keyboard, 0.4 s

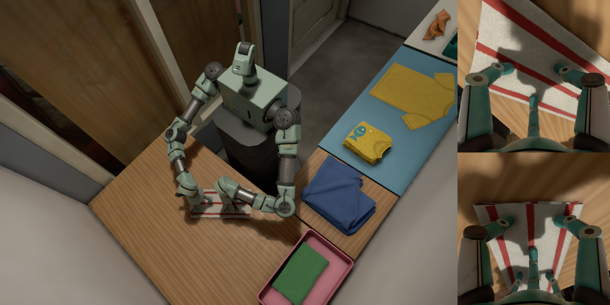R -381 1406 444, 0 100 0, 54 0 84, 74, tips 0 -44 147, 39 23 147, -40 22 147. L -212 1407 438, 0 100 0, -55 0 -84, 74, tips 0 45 147, 40 -22 147, -39 -22 147. Base. Camera 2204, -14 88 45, 99 16 0

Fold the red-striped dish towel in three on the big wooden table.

R> d6 r1 s13 q9 x1 middle 1 1 0 L> d4 w14 q9 z4
